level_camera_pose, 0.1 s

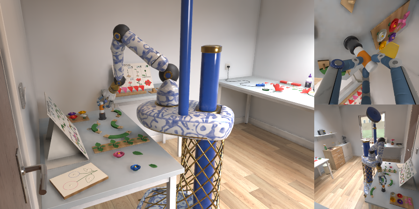R -383 488 1550, -56 76 33, -63 -65 42, 26, tips 0 -18 145, 21 9 146, -20 9 146. Base. Camera 595, 0 30 95, 100 0 0
R404622637444576533437435542026t500500500i500500500m500500500 B500500500

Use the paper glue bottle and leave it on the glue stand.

R404624637443576533437435542011i492498497m507499498
